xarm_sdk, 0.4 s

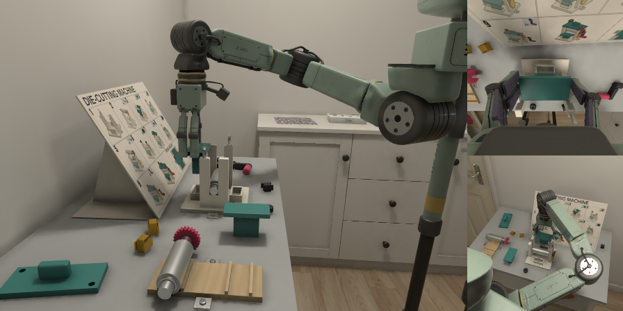R 704 33 917, 0 0 -100, 14 -99 0, 89. Base. Camera 444 753 1118, 21 -94 -28, -97 -22 2
arm.set_servo_cartesian([704.0, 32.8, 916.9, -179.8, 0.1, 8.1])
arm.set_gripper_position(632)
base.move(0.0, 0.0, 0.0)

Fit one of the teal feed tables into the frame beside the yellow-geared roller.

arm.set_servo_cartesian([703.8, 32.6, 877.9, -179.7, 0.0, 7.9])
arm.set_gripper_position(568)
